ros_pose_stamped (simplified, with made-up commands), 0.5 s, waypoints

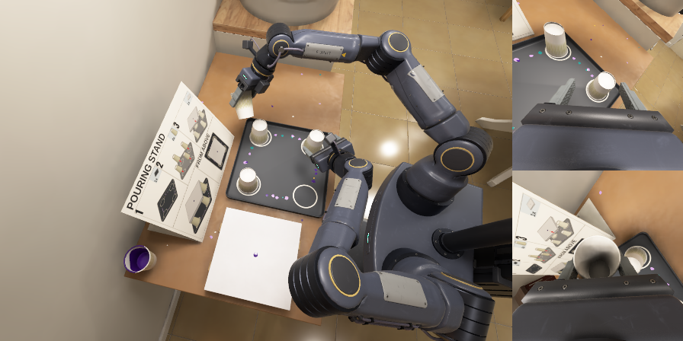R 710 -173 201, 38 36 -85, -35 -79 -49, 63. L 425 -154 145, 49 -64 -59, -64 -72 25, 84. Base. Camera 471 313 838, 14 -39 -91, -93 -37 2
right_pose: {position: {x: 0.7096, y: -0.1735, z: 0.2007}, orientation: {x: -0.936, y: 0.226, z: -0.149, w: 0.227}}
right_gripper: {position: 0.0626}
left_pose: {position: {x: 0.4248, y: -0.1542, z: 0.1453}, orientation: {x: 0.852, y: -0.265, z: 0.368, w: 0.261}}
left_gripper: {position: 0.0841}
base: {forward: 0.0000, left: 0.0000, turn_left: 0.000}

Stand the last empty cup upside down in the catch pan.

right_pose: {position: {x: 0.6760, y: -0.1439, z: 0.2107}, orientation: {x: -0.875, y: 0.353, z: -0.051, w: 0.329}}
right_gripper: {position: 0.0601}
left_pose: {position: {x: 0.4339, y: -0.0966, z: 0.1953}, orientation: {x: 0.857, y: -0.115, z: 0.337, w: 0.372}}
base: {forward: 0.0001, left: -0.0002, turn_left: 0.000}
